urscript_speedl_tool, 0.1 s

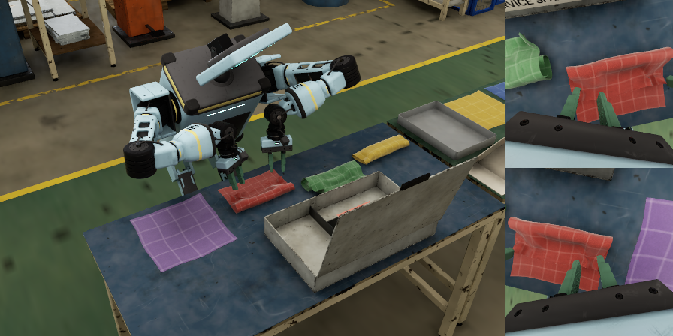R -61 1189 1468, 23 96 -16, -57 0 -82, 31. L 83 1190 1559, 5 96 -27, -99 1 -12, 32. Base. Camera 1272, -1 61 80, 100 1 0

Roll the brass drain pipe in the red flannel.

speedl(in_tool([0.012, -0.002, -0.013, 0.21, -0.12, -0.72]), a=5) # right
rq_move(173) # right
speedl(in_tool([0.024, -0.003, -0.018, -0.13, -0.13, 0.65]), a=5) # left
rq_move(171) # left
set_base([0.000, 0.000, 0.00])
